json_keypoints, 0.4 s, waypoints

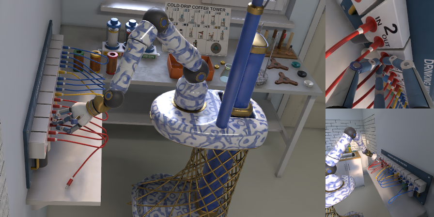R 611 242 192, 78 -11 -62, 31 -80 52, 7, tips 0 -10 146, 14 8 145, -9 3 146. Base. Camera 508 1519 1253, -17 -79 -59, -98 11 14
{"arm": {"points": [517.8, 254.9, 266.2, 606.7, 253.1, 184.6, 615.2, 231.3, 198.9], "thumb": [0.0, -9.6, 146.2], "index": [14.2, 8.0, 144.6], "middle": [-8.7, 3.1, 146.5]}, "base": [0.0, 0.0, 0.000]}

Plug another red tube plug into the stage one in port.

{"arm": {"points": [518.9, 254.2, 264.7, 606.4, 248.5, 182.1, 612.7, 232.5, 192.4], "thumb": [0.0, -6.6, 142.7], "index": [6.2, 3.5, 141.6], "middle": [-1.7, 1.1, 141.0]}, "base": [0.2, 0.0, 0.000]}
